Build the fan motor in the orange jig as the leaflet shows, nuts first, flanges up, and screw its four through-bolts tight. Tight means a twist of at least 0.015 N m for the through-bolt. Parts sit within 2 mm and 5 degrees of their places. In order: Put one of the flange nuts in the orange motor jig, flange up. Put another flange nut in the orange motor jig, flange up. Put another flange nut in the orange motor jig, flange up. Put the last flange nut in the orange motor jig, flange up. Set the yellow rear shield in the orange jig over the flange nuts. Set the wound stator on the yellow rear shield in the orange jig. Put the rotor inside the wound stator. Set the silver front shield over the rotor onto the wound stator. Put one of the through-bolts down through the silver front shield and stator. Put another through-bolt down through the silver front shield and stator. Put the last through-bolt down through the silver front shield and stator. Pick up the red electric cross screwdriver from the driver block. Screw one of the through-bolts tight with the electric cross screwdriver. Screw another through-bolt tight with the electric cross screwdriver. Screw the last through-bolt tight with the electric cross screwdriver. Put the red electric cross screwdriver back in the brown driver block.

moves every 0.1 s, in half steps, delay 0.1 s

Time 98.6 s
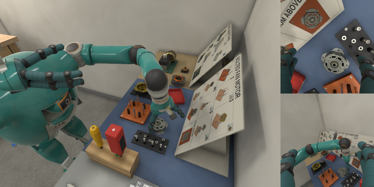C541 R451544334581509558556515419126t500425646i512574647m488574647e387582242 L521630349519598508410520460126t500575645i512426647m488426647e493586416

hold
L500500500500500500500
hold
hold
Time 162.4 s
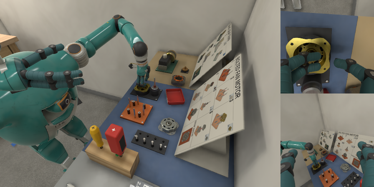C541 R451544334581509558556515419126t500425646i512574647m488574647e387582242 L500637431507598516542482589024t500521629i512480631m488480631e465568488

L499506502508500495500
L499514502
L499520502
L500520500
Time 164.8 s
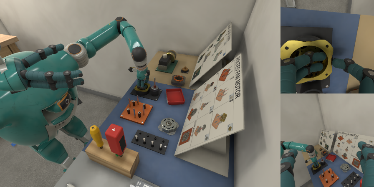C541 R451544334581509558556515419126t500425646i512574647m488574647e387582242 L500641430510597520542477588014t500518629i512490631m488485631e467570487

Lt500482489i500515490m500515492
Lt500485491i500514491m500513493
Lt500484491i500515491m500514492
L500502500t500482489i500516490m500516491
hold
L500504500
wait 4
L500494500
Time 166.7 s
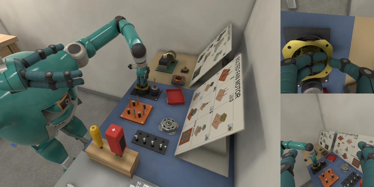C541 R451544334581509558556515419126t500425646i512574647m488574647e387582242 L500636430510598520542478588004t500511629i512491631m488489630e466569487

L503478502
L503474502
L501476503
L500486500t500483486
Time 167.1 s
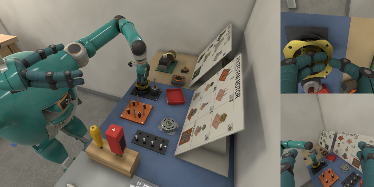C541 R451544334581509558556515419126t500425646i512574647m488574647e387582242 L500632431510597520542478588004t500512630i512491632m488490631e465568488

L500494500
hold
hold
L499478494
L497456489
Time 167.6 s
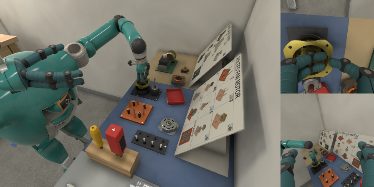C541 R451544334581509558556515419126t500425646i512574647m488574647e387582242 L500631431510597520542478588004t500512630i512491632m488490631e465568488

L495448474
L493454458
L489472442499500502500
L487490430497502501500e545504450
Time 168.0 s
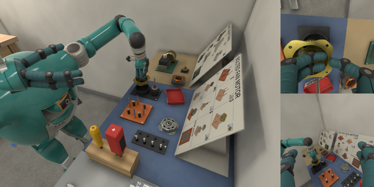C541 R451544334581509558556515419126t500425646i512574647m488574647e387582242 L499621425510597520542478588004t500512630i512491632m488489631e468567484

L487500426e545502446
L487500426e547508440
L487500426497500501500e544510438
L486502428
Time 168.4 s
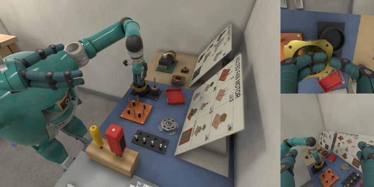C541 R451544334581509558556515419126t500425646i512574647m488574647e387582242 L496620408510598519543479588004t500512630i512491632m488489631e481569469

L484500427
L486500428e530492434
L489504439497500501500e519486446
L492506453
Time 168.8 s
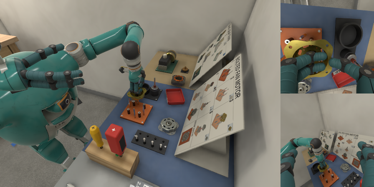C541 R451544334581509558556515419126t500425646i512574647m488574647e387582242 L493620392510598518543480588004t500512630i512491632m488489631e487568455

L495506474
hold
hold
L499500502
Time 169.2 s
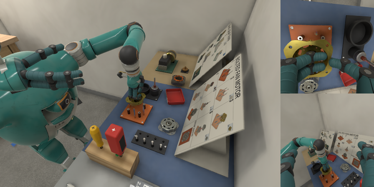C541 R451544334581509558556515419126t500425646i512574647m488574647e387582242 L492621388509598517543481588004t500512630i512491632m488489631e488569452

L497502501
L497512501498502499500
L497522501496502500500
L499530502
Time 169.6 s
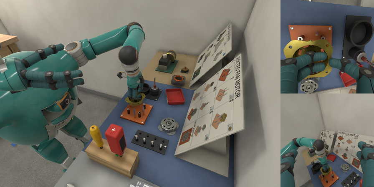C541 R451544334581509558556515419126t500425646i512574647m488574647e387582242 L491623388510598516543481588004t500512630i512491632m488489631e488570453

L499532502
L500532500
L500528500
L500516500
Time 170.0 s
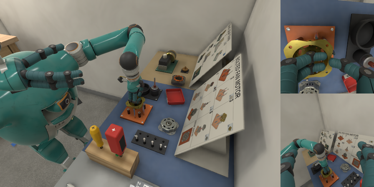C541 R451544334581509558556515419126t500425646i512574647m488574647e387582242 L492630388510598515543482588004t500512630i512491632m488489631e489573454

hold
hold
L500512500
L501524498500498500500t500482485m500515491
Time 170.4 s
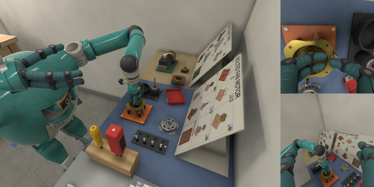C541 R451544334581509558556515419126t500425646i512574647m488574647e387582242 L492631388510598515543482588004t500512630i512491632m488489631e489574454

L500526500
L500520500
hold
L500504500
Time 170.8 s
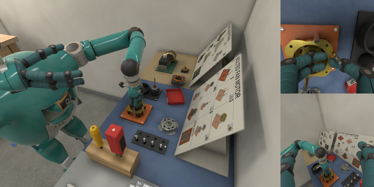C541 R451544334581509558556515419126t500425646i512574647m488574647e387582242 L492636388510598515543482589004t500512630i512491632m488489631e489576454

hold
L500500500
Lt500486489i500514491m500512493
Lt500495497i500505498m500504498
Lt500501500i500499500m500499500
Lt500502500i500498500m500498500
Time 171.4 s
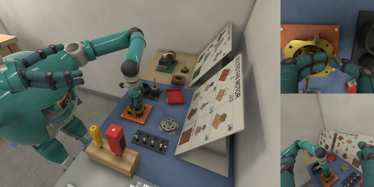C541 R451544334581509558556515419126t500425646i512574647m488574647e387582242 L492637388510598515543483589004t500512630i512491632m488490631e489576454

Lt500504500i500496500m500496500
Lt500505500i500495500m500495500
Lt500507500i500492500m500495500
Lt500504499i500494499
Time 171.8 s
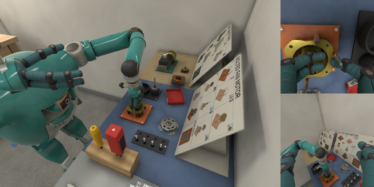C541 R451544334581509558556515419126t500425646i512574647m488574647e387582242 L492637388510598515543482589013t500516630i512487632m488486631e489576454

Lt500501499
Li500499499
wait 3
Lt500498499i500501499m500502499
Lt500496499i500503499m500503499
L500490500t500499500i500501500m500501500
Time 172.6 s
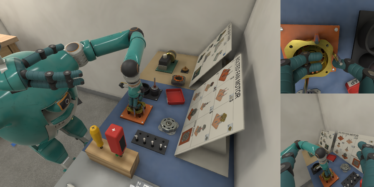C541 R451544334581509558556515419126t500425646i512574647m488574647e387582242 L492637388510598515543482589018t500518629i512483631m488483631e489576454

L500470500t500497499i500503499m500502499
L500458500t500501501i500500501m500499500
L500460500
L500472500
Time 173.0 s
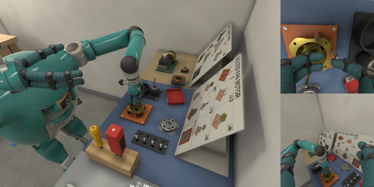C541 R451544334581509558556515419126t500425646i512574647m488574647e387582242 L492631388510598515543482589013t500515628i512485630m488485630e489574454

hold
hold
hold
hold
L500472500t500504500i500496499m500496500e497482498
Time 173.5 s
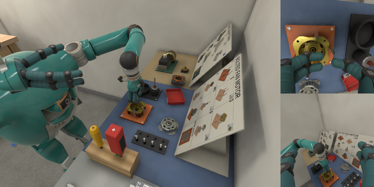C541 R451544334581509558556515419126t500425646i512574647m488574647e387582242 L492628388510598515543482589015t500516629i512485631m488484630e489572454

L502440501502504501500t500513500i500487499m500488500e494466499
L509418508501520506500t500518503i500480505m500480506e487452506
L520414517503540511500t500518510i500478515m500479515e482452517
L541430533503554514500t500527515i500477514m500477514e482470524
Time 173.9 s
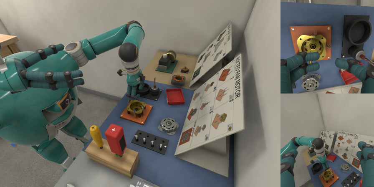C541 R451544334581509558556515419126t500425646i512574647m488574647e387582242 L493614389509599515552483584043t500530631i512470634m488470634e486563455

L559454549506562513500t500528512i500472509m500472509
L573478560508564514500t500525506i500481503m500480503e485496531
L578494565510566514500i500485501m500485501e485492528
L578500565513566510500m500493500
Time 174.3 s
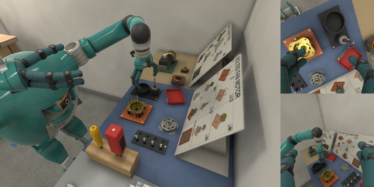C541 R451544334581509558556515419126t500425646i512574647m488574647e387582242 L506606400505599516585488551103t500562646i512442646m488441646e483561462

L576500564514566508500
L578502565515566507500
L578500565513566506500
L578500565514564504500
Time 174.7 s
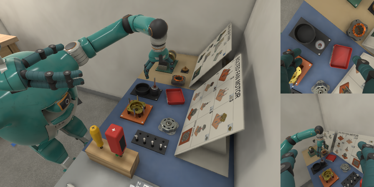C541 R451544334581509558556515419126t500425646i512574647m488574647e387582242 L523606414508597523600491504111t500565645i512436646m488437646e482563465

L576502564516564501500
L578506565517566499500
L574512563517566496500
L564536556515566495500e484506530
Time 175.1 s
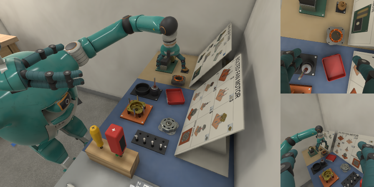C541 R451544334581509558556515419126t500425646i512574647m488574647e387582242 L539607429518594528590495457111t500565645i512436646m488436646e480565468

L553560547516566493500e480512537
L540580534514564492500e480524539
L524586522512560491500
L511570512507542493500
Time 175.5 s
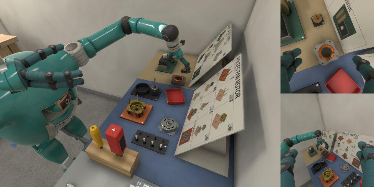C541 R451544334581509558556515419126t500425646i512574647m488574647e387582242 L550620438535590526561499421111t500565645i512436646m488436646e476569476

L504550505503524495500
L502526501501510498500
hold
hold
